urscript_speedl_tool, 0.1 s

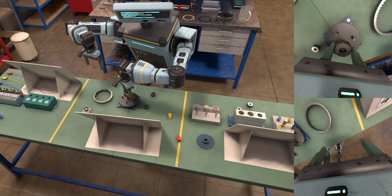R -386 879 1158, 0 100 -1, -88 0 48, 110. L -159 969 975, 0 100 0, -55 0 83, 50. Base. Camera 1055, -2 72 69, 100 3 0

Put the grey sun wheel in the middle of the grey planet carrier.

speedl(in_tool([0.000, 0.000, 0.000, 0.00, 0.00, 0.00]), a=5) # right
rq_move(0) # right
speedl(in_tool([0.000, 0.000, 0.021, 0.00, 0.00, 0.00]), a=5) # left
rq_move(161) # left
set_base([0.000, 0.000, 0.00])
